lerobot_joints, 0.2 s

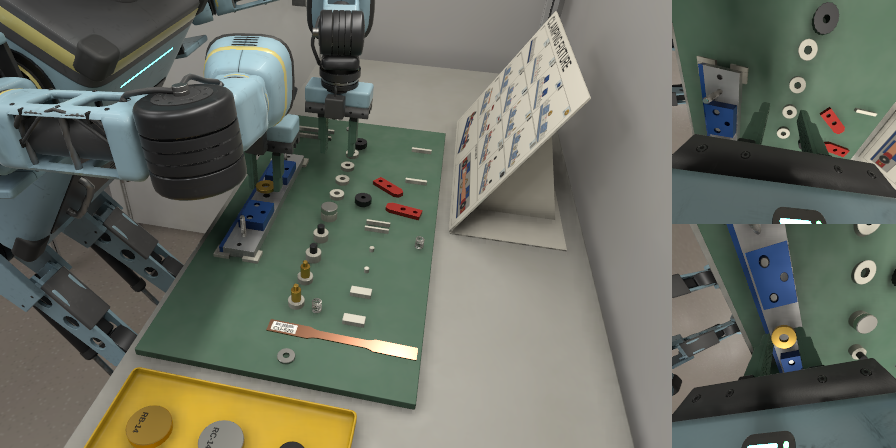R joints 131 16 -96 119 96 -83 13, 364 -12 877, 0 0 -100, 100 0 0, 33. L joints 137 31 -102 111 -80 82 -13, 463 109 893, 0 0 -100, 100 0 0, 40. Torso joints 338. Base. Camera 633 -755 1385, -15 78 -61, 98 21 3
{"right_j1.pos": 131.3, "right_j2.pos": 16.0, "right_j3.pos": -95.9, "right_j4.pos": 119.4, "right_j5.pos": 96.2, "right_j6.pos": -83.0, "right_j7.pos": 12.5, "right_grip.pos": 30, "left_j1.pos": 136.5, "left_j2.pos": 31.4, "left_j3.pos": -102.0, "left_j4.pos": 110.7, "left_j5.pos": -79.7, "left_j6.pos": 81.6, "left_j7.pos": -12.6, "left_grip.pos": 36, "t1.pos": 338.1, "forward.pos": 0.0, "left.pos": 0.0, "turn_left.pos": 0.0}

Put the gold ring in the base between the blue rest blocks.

{"right_j1.pos": 131.1, "right_j2.pos": 16.0, "right_j3.pos": -96.1, "right_j4.pos": 119.4, "right_j5.pos": 95.9, "right_j6.pos": -82.9, "right_j7.pos": 12.5, "right_grip.pos": 0, "left_j1.pos": 136.6, "left_j2.pos": 31.4, "left_j3.pos": -102.0, "left_j4.pos": 110.7, "left_j5.pos": -79.7, "left_j6.pos": 81.6, "left_j7.pos": -12.6, "left_grip.pos": 36, "t1.pos": 338.1, "forward.pos": -0.1, "left.pos": 0.1, "turn_left.pos": 0.0}
